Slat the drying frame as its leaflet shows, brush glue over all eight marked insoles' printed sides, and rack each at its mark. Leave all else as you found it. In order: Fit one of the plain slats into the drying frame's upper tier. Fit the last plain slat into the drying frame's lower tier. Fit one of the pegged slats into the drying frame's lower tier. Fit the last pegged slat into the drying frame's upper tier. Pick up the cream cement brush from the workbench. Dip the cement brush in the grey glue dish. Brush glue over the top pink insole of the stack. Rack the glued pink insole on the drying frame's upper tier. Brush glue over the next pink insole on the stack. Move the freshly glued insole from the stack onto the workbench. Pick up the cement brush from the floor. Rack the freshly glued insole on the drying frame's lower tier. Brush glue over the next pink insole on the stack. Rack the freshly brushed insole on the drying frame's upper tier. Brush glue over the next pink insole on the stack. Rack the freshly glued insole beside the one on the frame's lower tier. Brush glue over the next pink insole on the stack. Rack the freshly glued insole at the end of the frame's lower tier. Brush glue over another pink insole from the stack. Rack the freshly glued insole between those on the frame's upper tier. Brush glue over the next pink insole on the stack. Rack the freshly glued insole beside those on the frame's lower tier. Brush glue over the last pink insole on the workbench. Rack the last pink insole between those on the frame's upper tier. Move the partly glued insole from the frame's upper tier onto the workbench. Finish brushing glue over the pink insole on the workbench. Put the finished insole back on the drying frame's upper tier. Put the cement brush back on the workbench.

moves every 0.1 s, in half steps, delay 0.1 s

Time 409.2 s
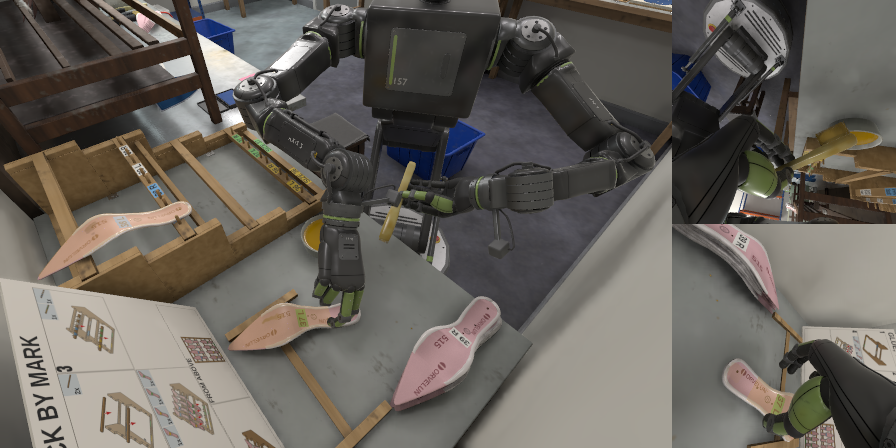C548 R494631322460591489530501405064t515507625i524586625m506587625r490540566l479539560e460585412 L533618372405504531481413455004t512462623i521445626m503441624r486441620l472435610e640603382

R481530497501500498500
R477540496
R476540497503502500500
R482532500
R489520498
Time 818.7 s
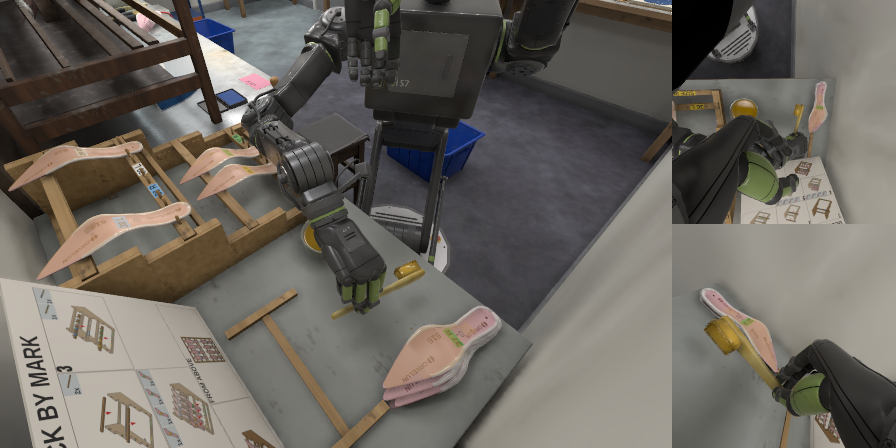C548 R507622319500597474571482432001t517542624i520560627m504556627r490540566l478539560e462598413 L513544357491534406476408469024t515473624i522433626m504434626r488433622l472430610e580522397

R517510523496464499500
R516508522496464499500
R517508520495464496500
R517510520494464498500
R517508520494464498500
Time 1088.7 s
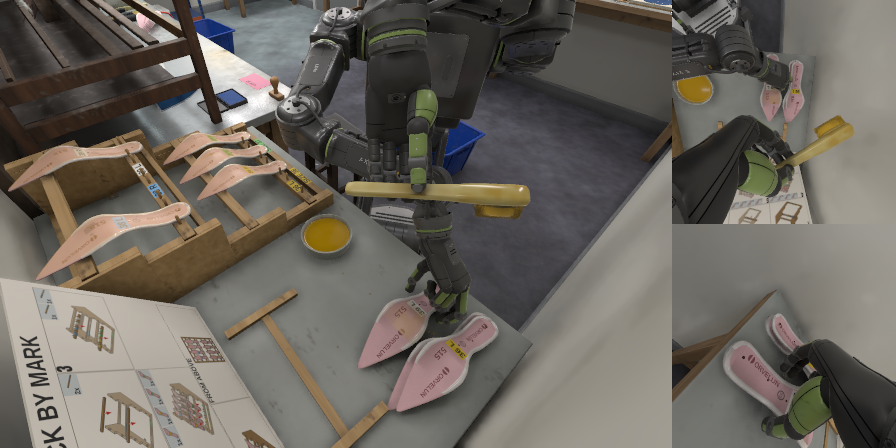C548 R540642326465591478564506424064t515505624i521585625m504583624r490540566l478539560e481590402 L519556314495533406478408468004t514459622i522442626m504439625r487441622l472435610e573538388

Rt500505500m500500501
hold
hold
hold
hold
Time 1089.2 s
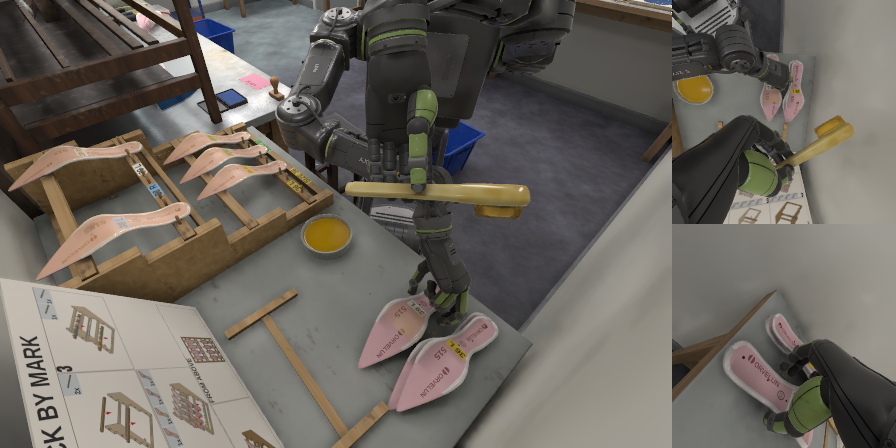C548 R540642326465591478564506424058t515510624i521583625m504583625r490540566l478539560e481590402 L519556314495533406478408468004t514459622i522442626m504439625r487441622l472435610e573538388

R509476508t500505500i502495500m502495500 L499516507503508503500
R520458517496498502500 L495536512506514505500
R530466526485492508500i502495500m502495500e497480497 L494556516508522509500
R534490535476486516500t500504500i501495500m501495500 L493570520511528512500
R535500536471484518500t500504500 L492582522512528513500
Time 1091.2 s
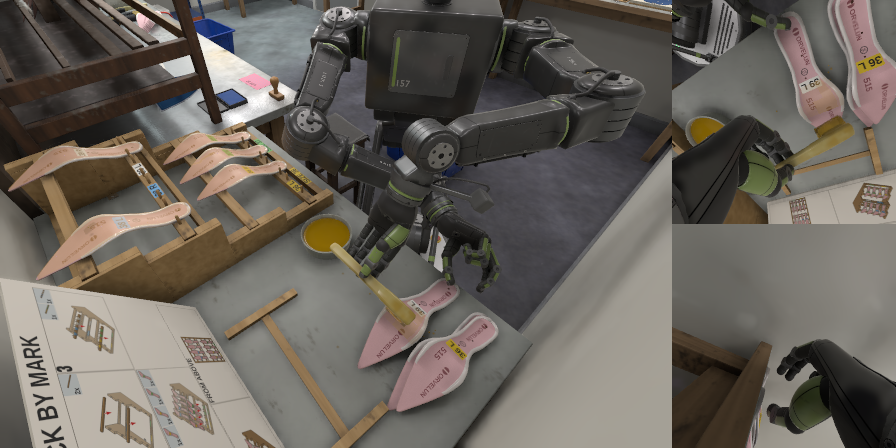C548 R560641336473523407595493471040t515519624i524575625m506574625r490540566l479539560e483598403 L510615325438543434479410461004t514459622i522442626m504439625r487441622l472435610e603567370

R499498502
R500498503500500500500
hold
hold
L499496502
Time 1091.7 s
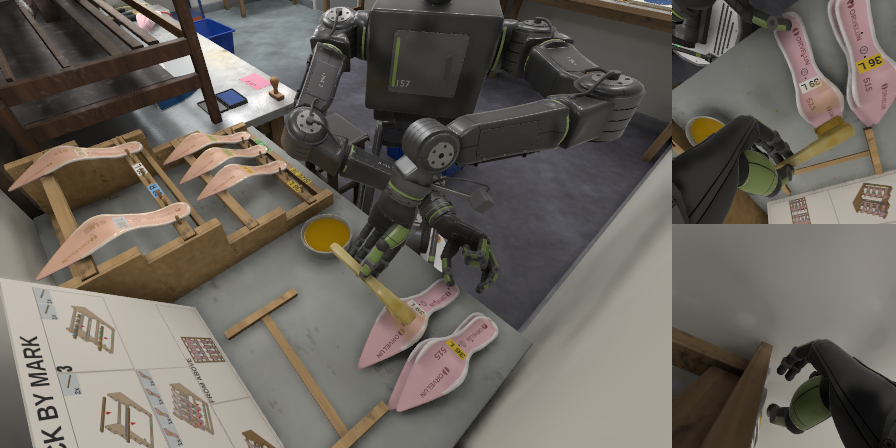C548 R560641336473522406595493471040t515519624i524575625m506574625r490540566l479539560e482599404 L510615325438543434479410461004t514459622i522442626m504439625r487441622l472435610e603567370

hold
hold
hold
hold
hold
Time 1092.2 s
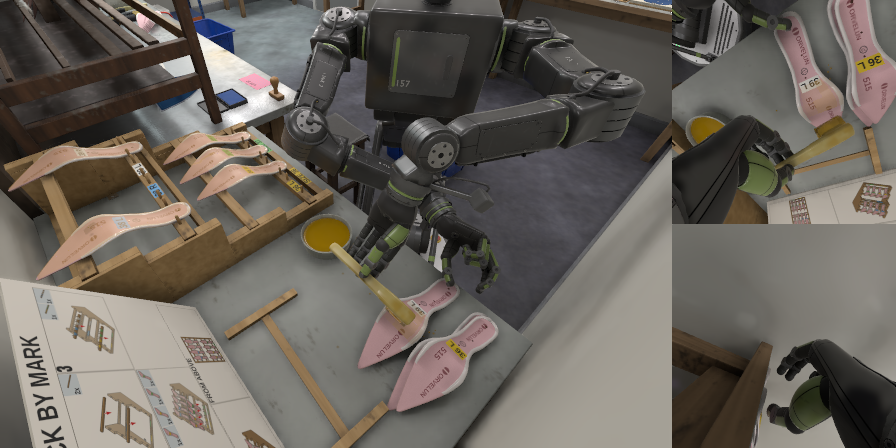C548 R560641336473522406595493471040t515519624i524575625m506574625r490540566l479539560e482599404 L509614325438543434479410461004t514459622i522442626m504439625r487441622l472435610e602567370

R499506502
R499516502
R500520503
R502516501
R500510503
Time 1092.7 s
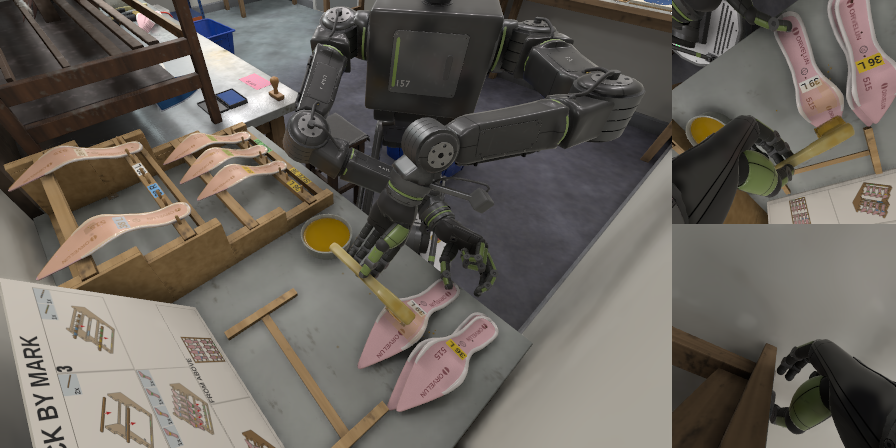C548 R560645336473522406595493471040t512519624i524575625m506574625r490540566l479539560e483601404 L509614325438543434479410461004t514459622i522442626m504439625r487441622l472435610e602567370

Rt504500500
Rt506500500 L499500502
Rt507500501
Rt508500501
Rt509500501
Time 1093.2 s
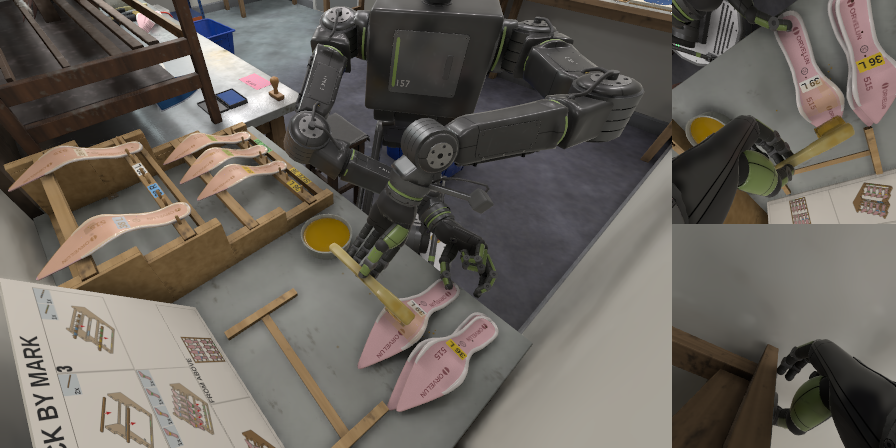C548 R560645336473522406595493471040t511519624i524575625m506574625r490540566l479539560e483602404 L509615325438543434479410461004t514459622i522442626m504439625r487441622l472435610e602567370

hold
Rt510500500
R499504502
Rt511500500
L502498507499500502500
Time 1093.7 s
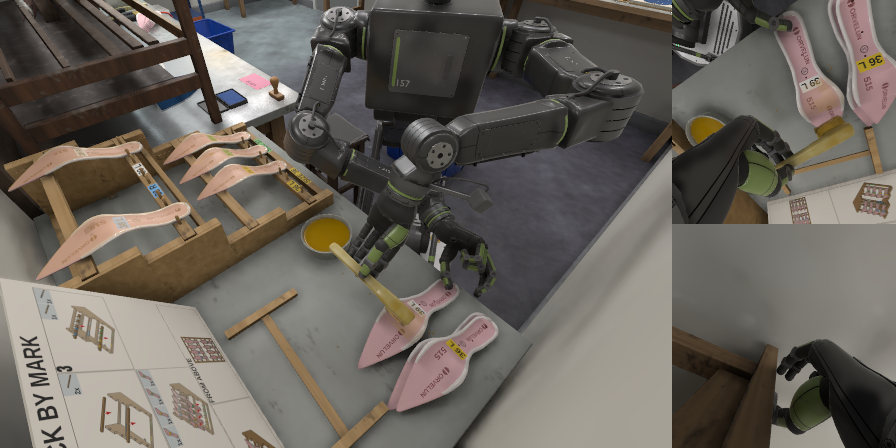C548 R560645336473522406595494471040t512519624i524575625m506574625r490540566l479539560e483601404 L509615325438543434479410461004t514459622i522442626m504439625r487441622l472435610e602567370

R499506502t512500501 L505502518493500505500
R499508502t512500501 L511508530485500508500
Rt513500501 L517516544478498513500
R499508502 L519520554474498517500
Rt514500500 L517524557474500517500
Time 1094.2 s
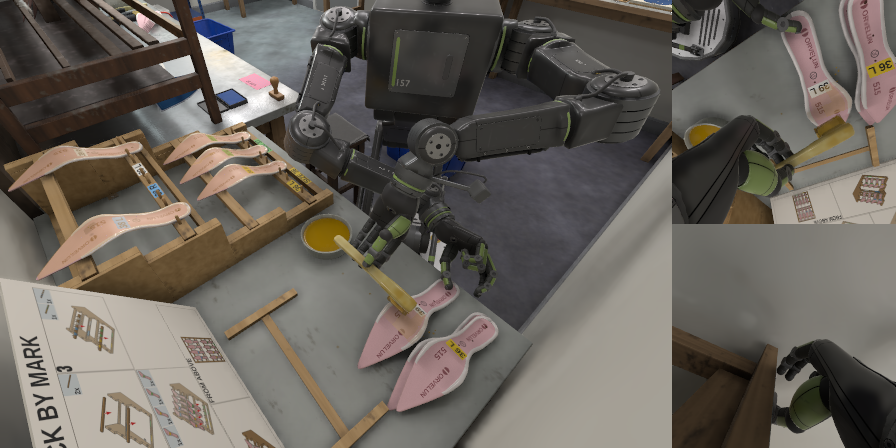C548 R560645336473521406596494471040t512519625i524575625m506574625r490540566l479539560e483602404 L512617334435526428489404475004t514459622i522442626m504439625r487441622l472435610e611569370

L512528547478500513500
Rt515501500 L506534527488500508500e508528499
Re497506503 L502540510e500524500
Rt516501500 L498540506
Rt516501500 L505530494502500501500
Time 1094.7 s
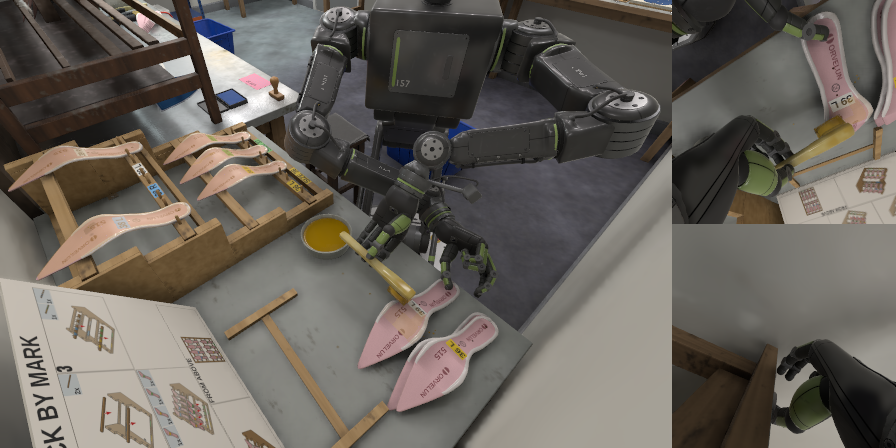C548 R560645336473521406596494471041t513519624i524575625m506574625r490540566l479539560e483602404 L513626341434514426495401485004t514459622i522442626m504439625r487441622l472435610e613576370

L521510473505500504500
Rt517501499 L535496454506500508500
L539490449508500509500e549490505
L525494469
L492500509498500499500
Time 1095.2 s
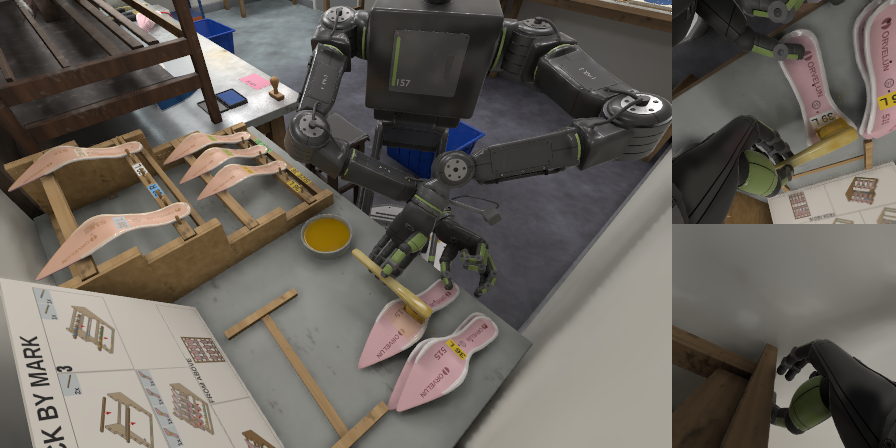C548 R560645335473521406595494471041t514518624i524575625m506574625r490540566l479539560e483601404 L521627332433514427501402481003t514459622i522442626m504439625r486439623l472435610e622576371

Rt517502500 L466504542495500493500
L454504553492500491500
Rt518502500 L471502530
L505498491502500501500
L532492457506500508500e540488503
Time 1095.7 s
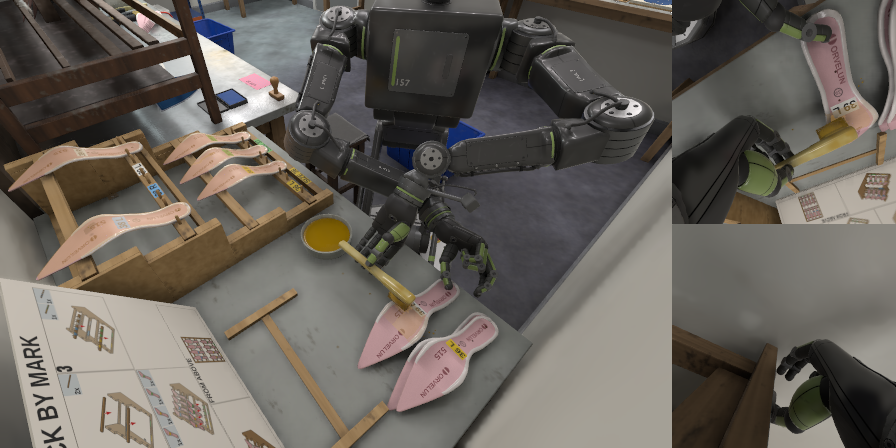C548 R560645336473521406596494471040t514520624i524575625m506574625r490540566l479539560e483601404 L515628338434514426496401484003t514459622i522442626m504439625r486439623l472435610e615578370

L540490445508500509500
Rt518501499 L525492466
Rt518502499 L488500511498502499500
L463504542495500493500
L455506551494498492500
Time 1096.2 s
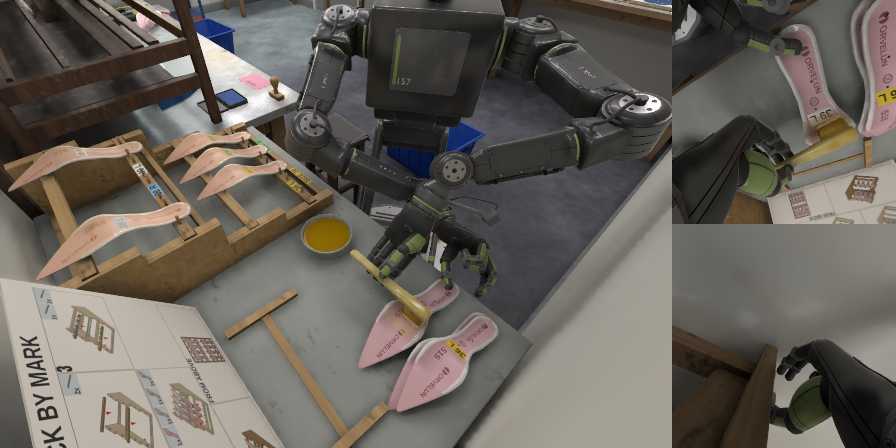C548 R560644335473521406595494471041t514519624i524575625m506574625r490540566l479539560e484601404 L516628335433514427498402482003t514459622i522442626m504439625r486439623l472435610e617577370

Rt519503499 L467502529501500490500
L490496481513500488500
L510488440522500487500
L518486425526500485500
L505490449522500487500e477472502
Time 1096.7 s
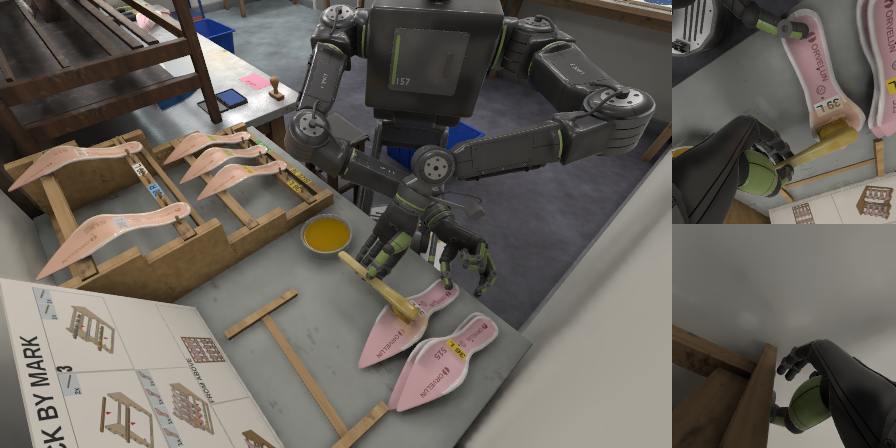C548 R560644335473521406595494471040t515519624i524575625m506574625r490540566l479539560e483601404 L515627328436531429486405471003t514459622i522443626m504439625r486439623l472435610e611573370

L479498503511500491500e462484501
L461504545501500493500e453494502
L454502556498500493500
L467504540498500493500
Rt517503499 L489500512498500499500
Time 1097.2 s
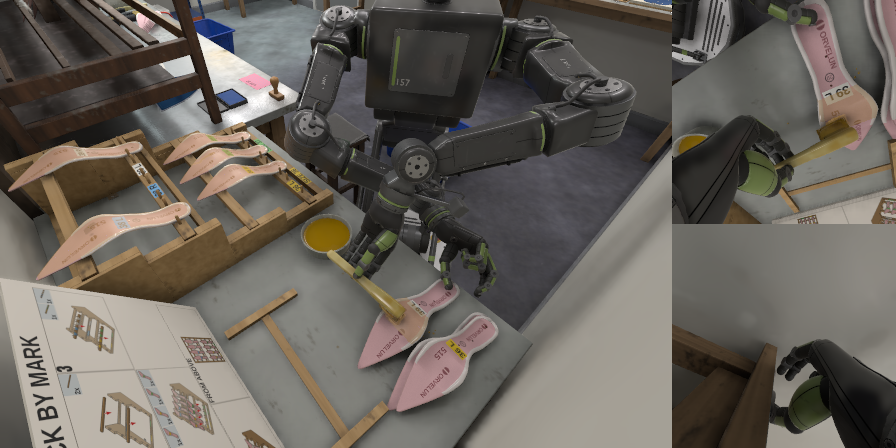C548 R560644336473521406595494471040t515520624i524575625m506574625r490540566l479539560e483601404 L506628335439538431479408467003t514459622i522443626m504439625r486439623l472435610e600569370

L511498488502500501500
Rt517502500 L517498480503500503500
L514498483
Rt516502500 L508498491
hold
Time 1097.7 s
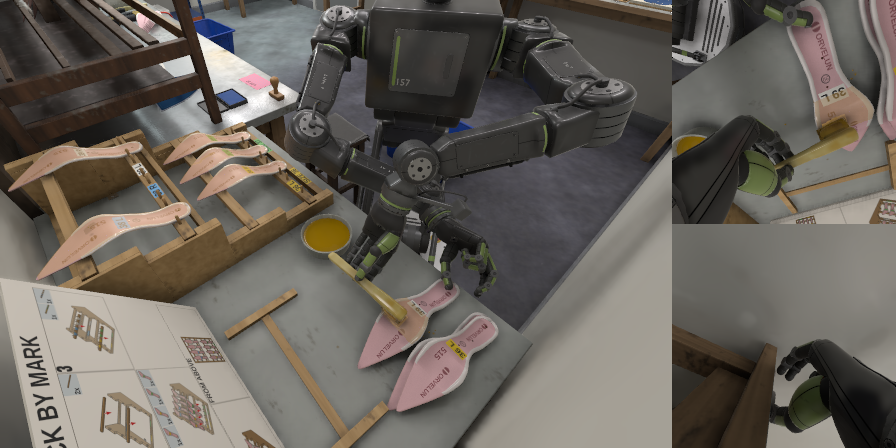C548 R560644336473521406596494471040t515519625i524575625m506574625r490540566l479539560e483601404 L509628332439538431480408467003t514459622i522443626m504439625r486439623l472435610e602570370

hold
hold
Rt516502499
Rt515502499
hold
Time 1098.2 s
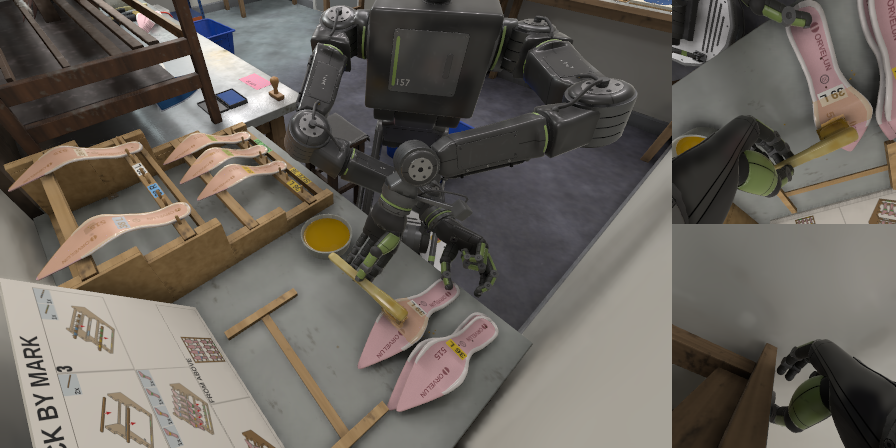C548 R560644336473521406596494471040t515519624i524575625m506574625r490540566l479539560e483601404 L509628332439538431480408467003t514459622i522443626m504439625r486439623l472435610e602570370

hold
hold
hold
hold
hold
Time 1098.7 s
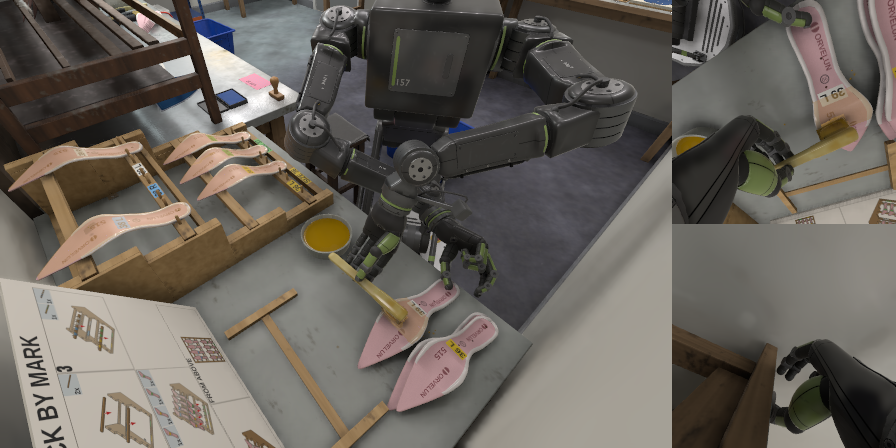C548 R560644336473521406595494471040t514519624i524575625m506574625r490540566l479539560e483601404 L509628332439538431480408467003t514459622i522443626m504439625r486439623l472435610e602570370

hold
Rt515503499
Rt514503500
hold
hold
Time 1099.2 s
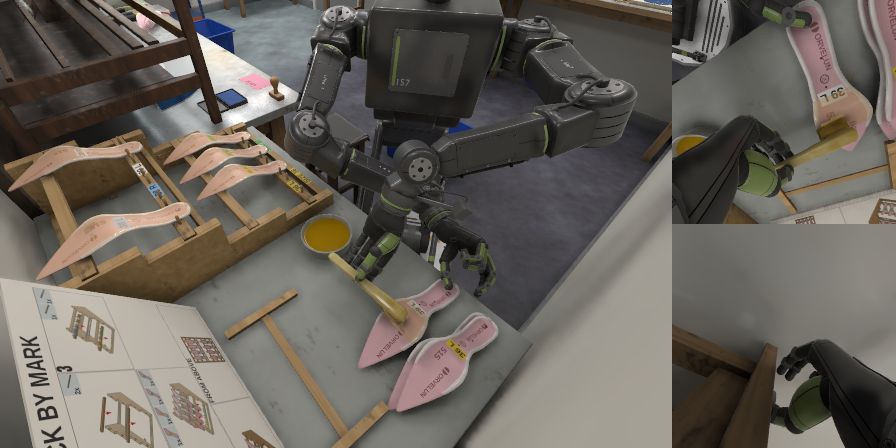C548 R560645336473521406595494471040t514519624i524575625m506574625r490540566l479539560e483601404 L509628332439538431480408467003t514459622i522443626m504439625r486439623l472435610e602570370

hold
hold
hold
hold
hold
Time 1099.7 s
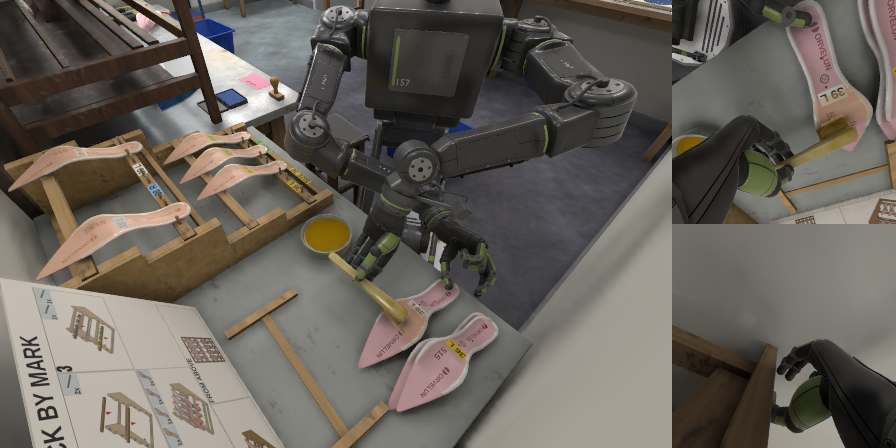C548 R560645336473521406595494471040t514520624i524575625m506574625r490540566l479539560e483601404 L509628332439538431480408467003t514459622i522443626m504439625r486439623l472435610e602570370

hold
hold
hold
Rt514502499
hold
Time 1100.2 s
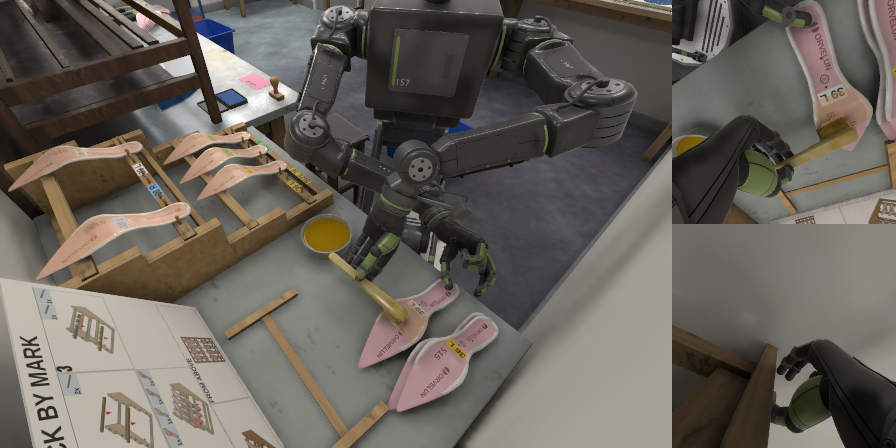C548 R560645336473521406595494471040t514520624i524575625m506574625r490540566l479539560e483601404 L509628332439538431480408467003t514459622i522443626m504439625r486439623l472435610e602570370

L499498504
R500508503 L492500512
R500504503 L486500519498500499500
L483502522500500497500
hold
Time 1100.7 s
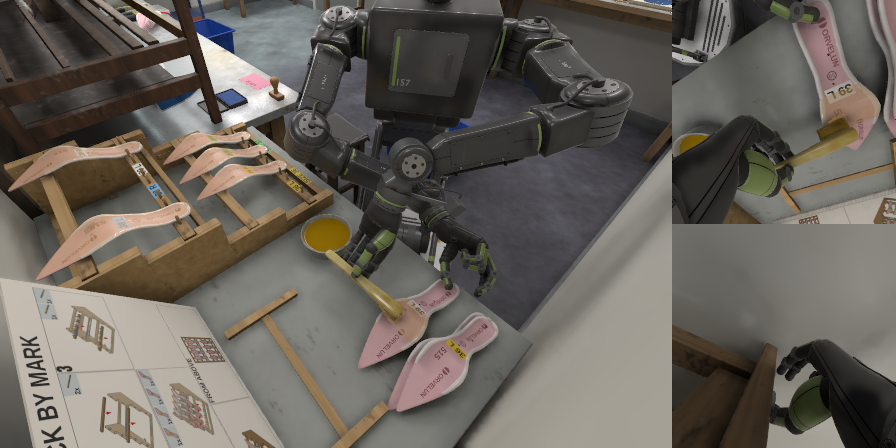C548 R560644335473521406595494471040t515519624i524575625m506574625r490540566l479539560e483601404 L506628335439539431479408467003t514459622i522443626m504439625r486439623l472435610e599570370

Rt513502500 L513496482502500501500
L534494452505500504500
L543492439506498505500
Rt512502500 L534494452505498504500
L500498497500500500500
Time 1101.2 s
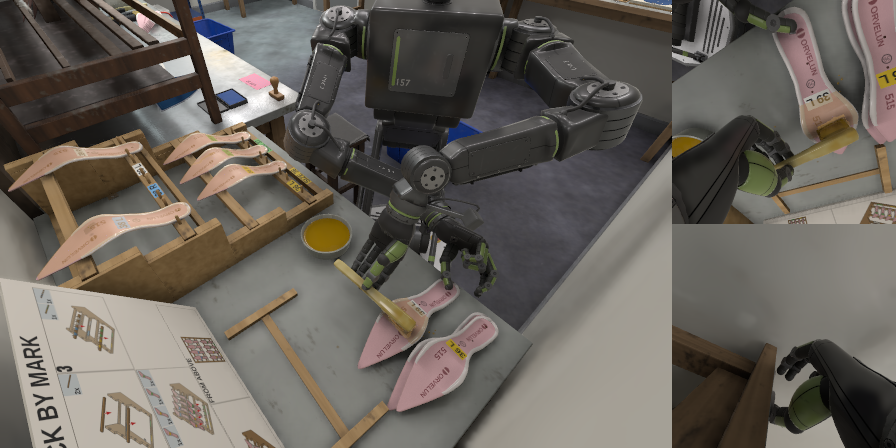C548 R560644335473521406595494471041t515519624i524575625m506574625r490540566l479539560e483601404 L513627325439540432481409464003t514459622i522443626m504439625r486439623l472435610e606571370

L467502540498502496500
Rt512503500 L454504558497502495500
L463502542498500496500
L487500491507498498500
Rt511502500 L512498444511498499500
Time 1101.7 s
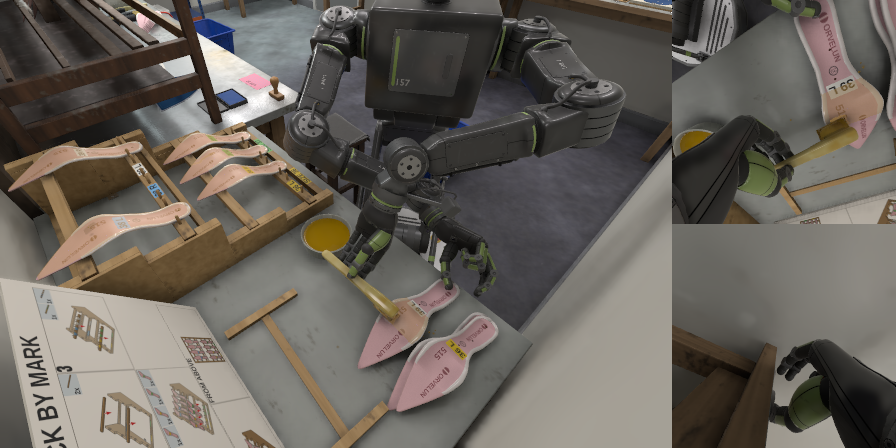C548 R560644336473521406595494471039t515520625i524575625m506574625r490540566l479539560e483601404 L505628332440542432478410463003t514459622i522443626m504439625r486439623l472435610e598571371

L523498425510498501500
L518500436507498501500
L504500471
Rt511502499 L493498502
L490498515500500500500
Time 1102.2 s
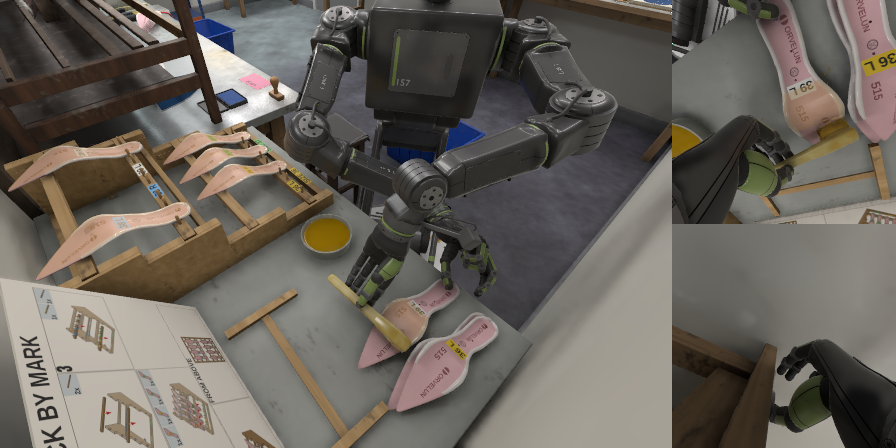C548 R560644336473521406595494471040t515520625i524575625m506574625r490540566l479539560e483601404 L508629320441546434478412458004t514459622i522443626m504439625r486439623l472435610e596573371

Rt510502499 L494498513
Rt510502500 L500498503
L508498491
L510498485
L505500494
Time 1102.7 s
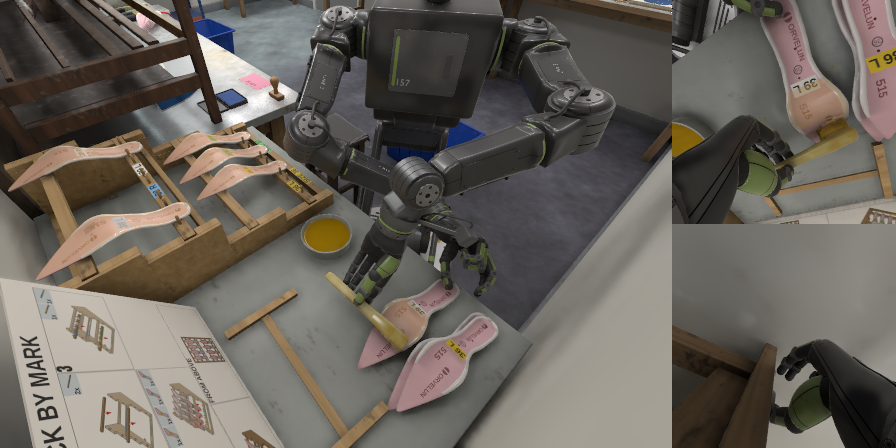C548 R560644336473521406595494471040t515519624i524575625m506574625r490540566l479539560e483601404 L508629320441546434478412458004t514459622i522443626m504439625r486439623l472435610e596573371

Rt510502500 L484500521e487494502
L465500546e479486506
Rt510502500 L456498557e468490506
L468498543
L500500500
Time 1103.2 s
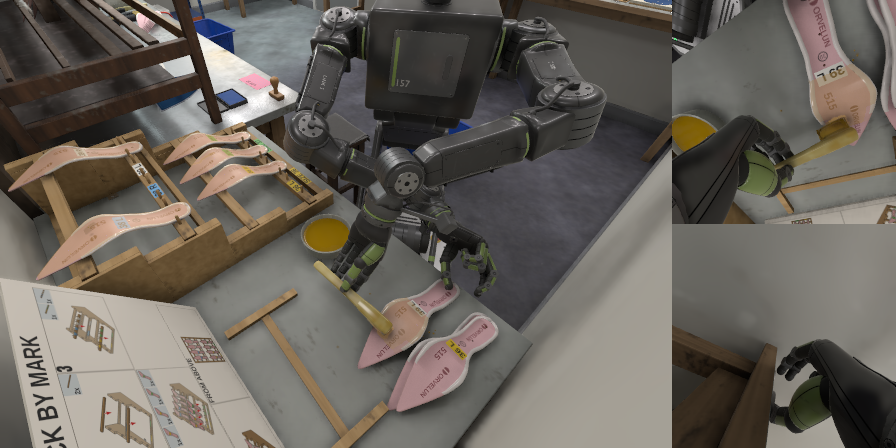C548 R560644336473521406595494471040t515520624i524575625m506574625r490540566l479539560e483601404 L500629329441546434478412458004t514459622i522443626m504439625r486439623l472435610e591571372

L531498458500500503500
L543498442
L532500457
L499500502
L469500539
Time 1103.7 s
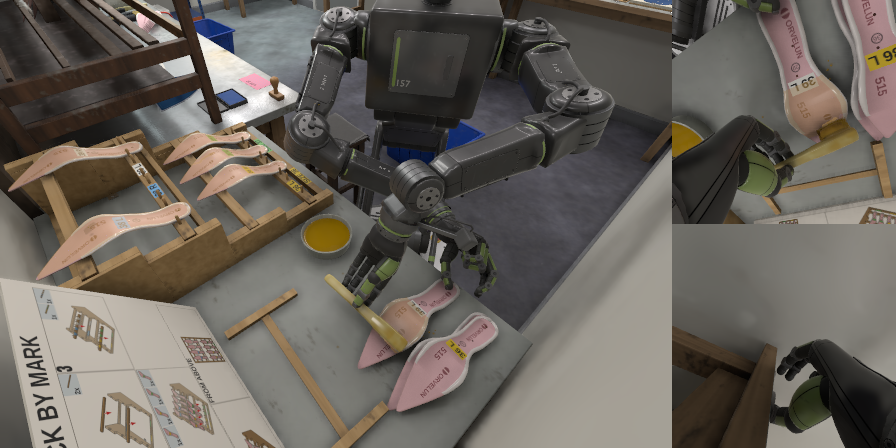C548 R560644335473521406595494471041t514519625i524575625m506574625r490540566l479539560e483601404 L506629320440546434479412458004t514459623i522443626m504439625r486439623l472435610e595573371

L455500554497500500500
Rt509502499 L462500549
L481500528
hold
Rt509501500
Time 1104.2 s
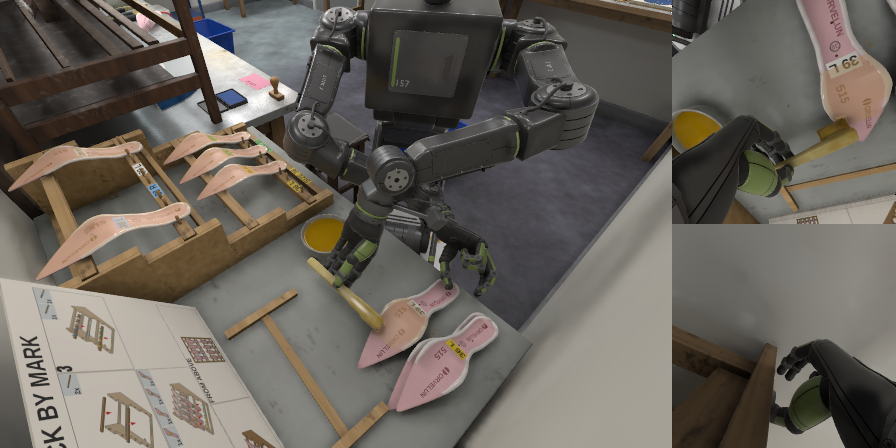C548 R560644335473521406595494471040t514520624i524575625m506574625r490540566l479539560e483601404 L499629330440545433479411459004t514459623i522443626m504439625r486439623l472435610e590572372

hold
hold
hold
hold
hold
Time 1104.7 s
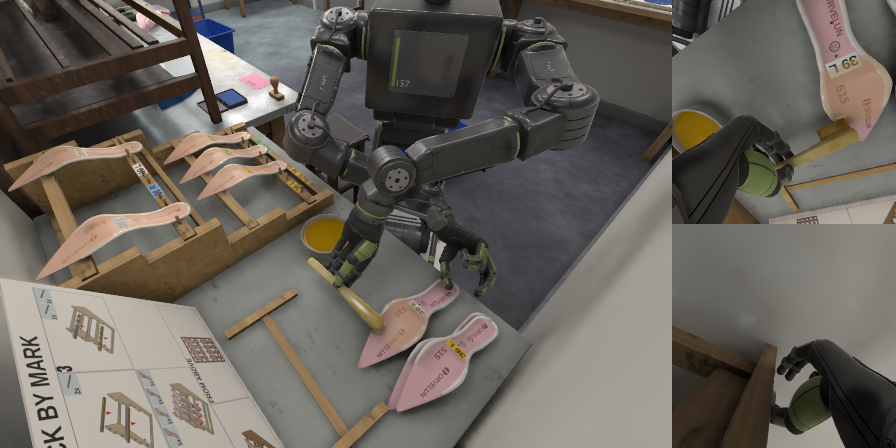C548 R560644335473521406595494471040t514519624i524575625m506574625r490540566l479539560e483601404 L499629330440545433479411459004t514459623i522443626m504439625r486439623l472435610e590572372

Rt509501501 L511504475497500500500
L519510450496500502500
L520516441495500503500
L515514447493502505500
L499508480495502503500
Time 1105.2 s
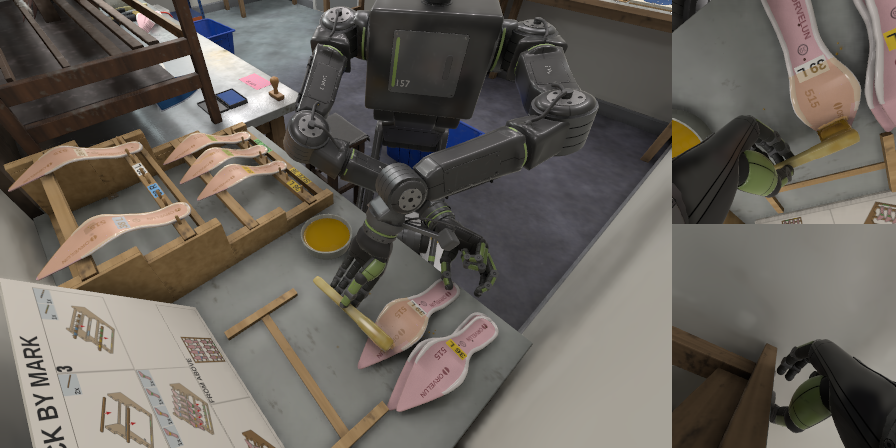C548 R560644336473521406596494471040t514519625i524575625m506574625r490540566l479539560e483601404 L502632318439541432480409463003t513460623i522443625m504439625r486439623l472435610e591576372

L483504517
L471500533
L474498530499498502500
L488498516
L504500498
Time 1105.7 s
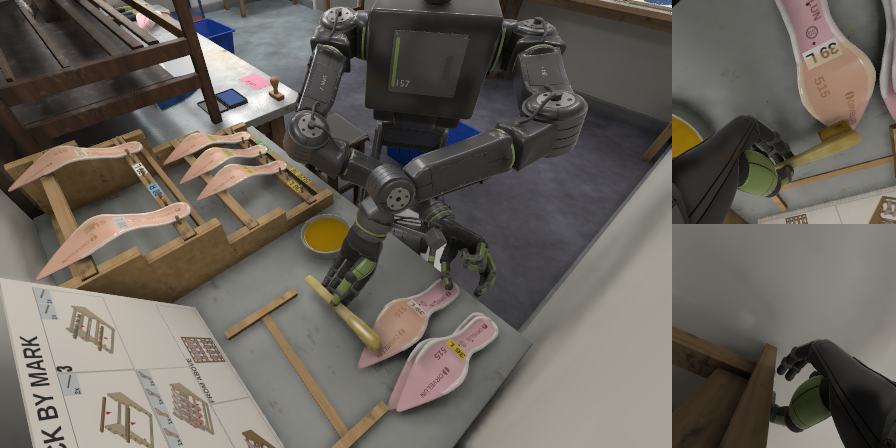C548 R560644336473521406595494471040t514520625i524575625m506574625r490540566l479539560e483601404 L497633323439539431481408465003t513460623i522443625m504439625r486438623l472435610e588576372

L509500489
L509498489
Rt509501499 L503498500
L496498507500500500500
L491498513
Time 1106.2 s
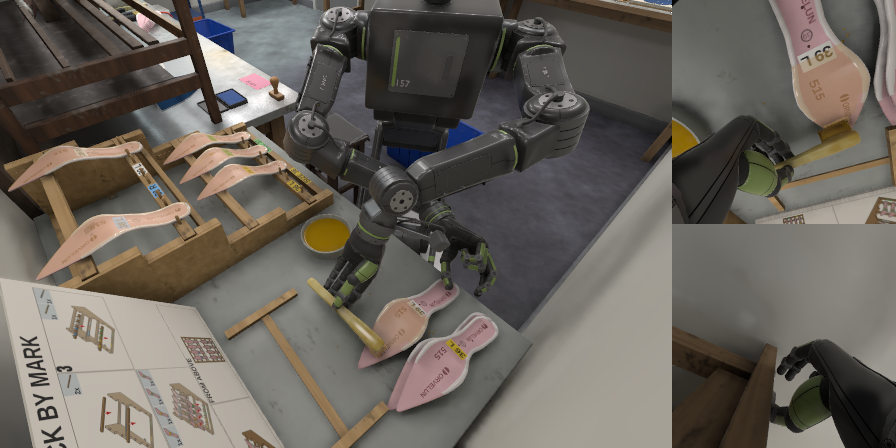C548 R560644336473521406595494471040t514519624i524575625m506574625r490540566l479539560e483601404 L498633322439539431481408465003t513460623i522443625m504439625r486438623l472435610e589576372

L492498512
L499498504
L505498494
L509498489
L509498492
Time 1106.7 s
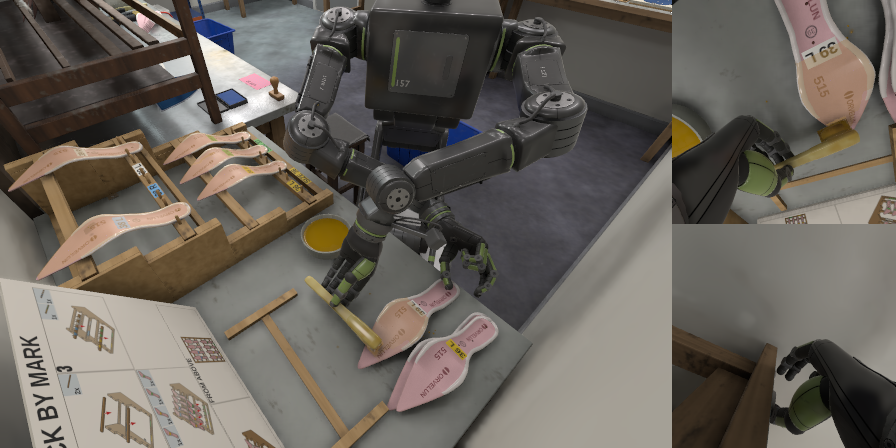C548 R560644335473521406595494471040t514519624i524575625m506574625r490540566l479539560e483601404 L498633322439539431481408465003t513460623i522443625m504439625r486438623l472435610e588576372

Rt509501500 L503498500
Rt509501501 L496498507
L492500512
L494500510
L504500495
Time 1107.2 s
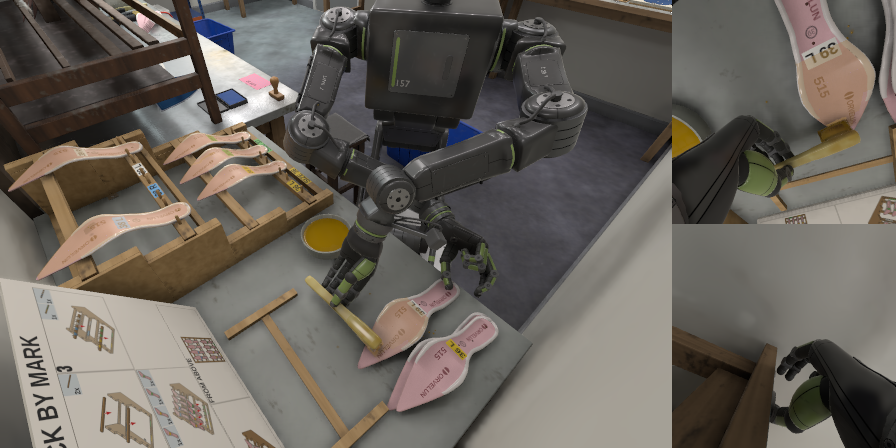C548 R560644336473521406595494471040t514520625i524575625m506574625r490540566l479539560e483601404 L497633323439539431481408465003t513460623i522443625m504439625r486438623l472435610e588576373

L516500479
L522498469
L519500472
L499504489
L478506507498500499500
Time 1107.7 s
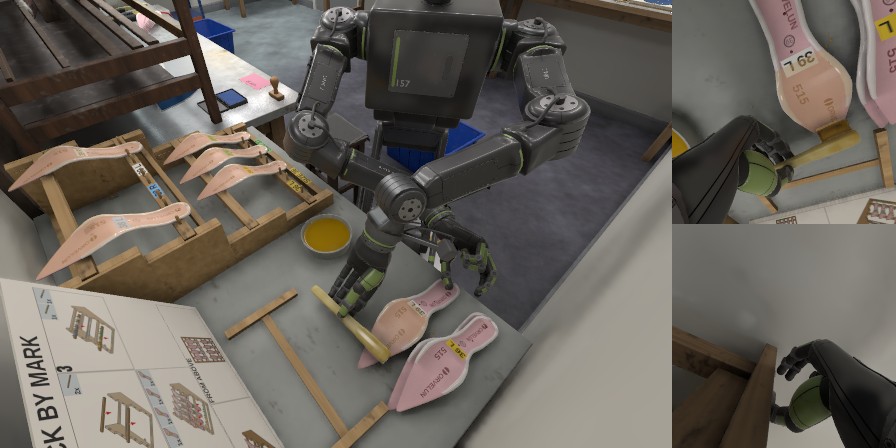C548 R560644336473521406595494471040t514519625i524575625m506574625r490540566l479539560e483601404 L500634317439539431481408465003t513460623i522443625m504439625r486438623l472435610e589578372

L466508515
L470508511498500499500
L484504500e482518508
L502500489
L512500484
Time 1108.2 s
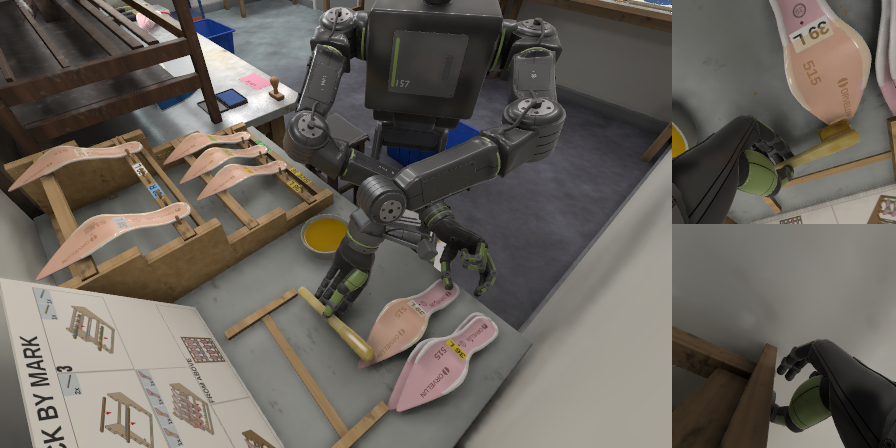C548 R560644336473521406596494471040t514520625i524575625m506574625r490540566l479539560e483602404 L494635317439539431479408466003t513460623i522443625m504439625r486438623l472435610e583581374

Rt508500499 L512500484
L508500491
hold
hold
hold
